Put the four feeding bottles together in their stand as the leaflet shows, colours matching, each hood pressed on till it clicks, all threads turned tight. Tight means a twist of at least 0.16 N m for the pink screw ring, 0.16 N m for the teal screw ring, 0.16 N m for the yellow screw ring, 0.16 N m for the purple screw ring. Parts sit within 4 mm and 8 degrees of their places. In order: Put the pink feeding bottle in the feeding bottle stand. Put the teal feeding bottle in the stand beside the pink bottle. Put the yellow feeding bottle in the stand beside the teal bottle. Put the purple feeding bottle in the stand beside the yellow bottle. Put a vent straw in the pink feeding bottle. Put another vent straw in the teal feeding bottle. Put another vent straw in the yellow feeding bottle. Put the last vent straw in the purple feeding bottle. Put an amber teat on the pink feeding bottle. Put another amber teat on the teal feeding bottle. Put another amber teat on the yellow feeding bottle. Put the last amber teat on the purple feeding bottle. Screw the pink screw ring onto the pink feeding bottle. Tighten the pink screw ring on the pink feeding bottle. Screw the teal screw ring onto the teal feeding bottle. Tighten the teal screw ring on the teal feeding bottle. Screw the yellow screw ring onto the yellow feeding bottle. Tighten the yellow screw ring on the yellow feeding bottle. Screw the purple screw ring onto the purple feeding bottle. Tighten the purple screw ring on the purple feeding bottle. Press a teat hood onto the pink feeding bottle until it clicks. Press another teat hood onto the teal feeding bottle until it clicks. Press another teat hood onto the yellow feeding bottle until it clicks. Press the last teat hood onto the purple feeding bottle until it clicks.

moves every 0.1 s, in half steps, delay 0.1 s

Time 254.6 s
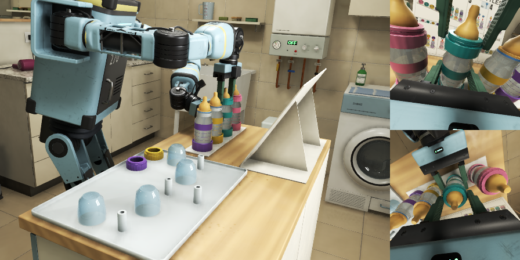C518 R530566559499600501576500565057e484520497 L533584556584518448447499415057e497540654

R498510499497614503500e501508504
R498510499497614503500e500508506
R498510499495612503500e500510506
R498508499497612503500e500510506
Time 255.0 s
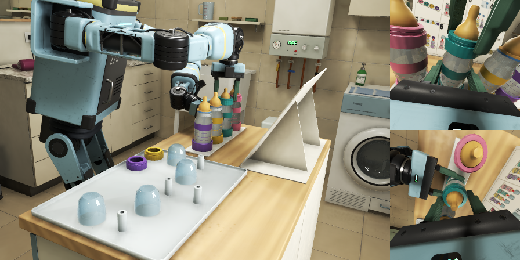C518 R530567559500600501599500486057e484521497 L533584556584518448447499415057e497539654

R500508500497614503500e501510504
R500508500499614504500e501510504
R500508500499614502500e499510502
R500508500498614501500e499510502
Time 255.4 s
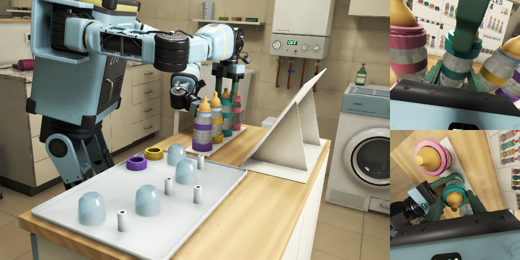C518 R530567559499600501556501417057e484523498 L533584556584518448447499415057e497539654

R501508498498612501500e499510502
R501508498498614501500e499512502
R499508498498614501500e498512501
R499508498496614501500e499510502
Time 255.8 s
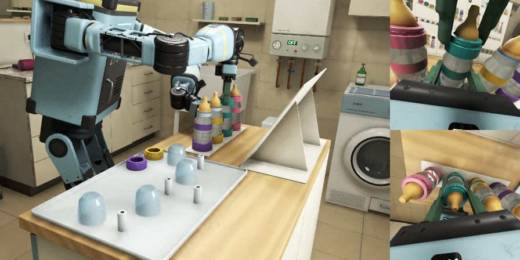C518 R530567559499600502476501403057e484524498 L533584556584518448447499415057e497540654

R499506498496614501500e499510504
R499506498495614503500
R499506498495614503500
R499508498495606503500
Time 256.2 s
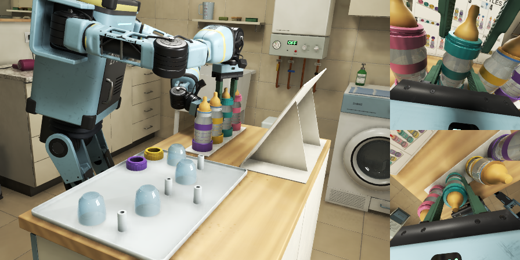C518 R530567559500600502412500453057e483527498 L533584556583518448447499415057e497539654

R499506498497566503500e501504502
R498506499497524503500
hold
hold
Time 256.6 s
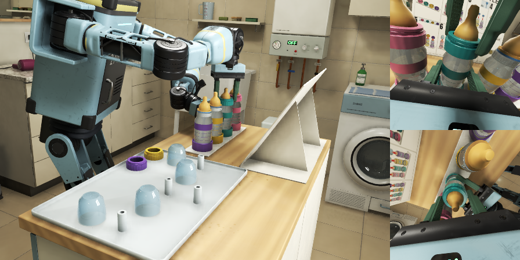C518 R530567559500600501402500480057e484527499 L533584556583518448447499415057e497540654

R499506498499502502513
hold
hold
R498500501499500502500
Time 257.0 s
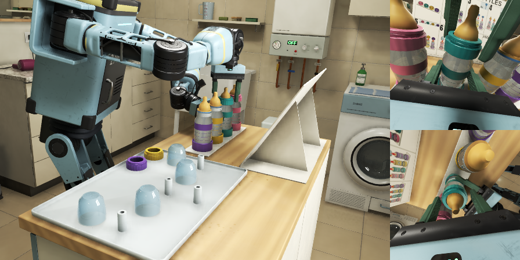C518 R530568558499600501402499481070e483528498 L533583556584517448447500415057e497539653

R499498502499492502500
R500498500500454500500
R500500500502414501500
R500500500502396501500
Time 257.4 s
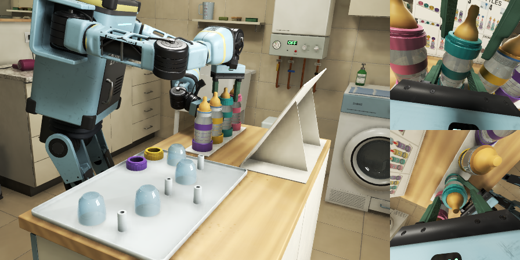C518 R530568559499600501413499450070e484527499 L533583556584517448447500415057e497539653

R502500501502392501500
R502500501502392501500e501486498
R500500500502390501500
R500500500502390501500
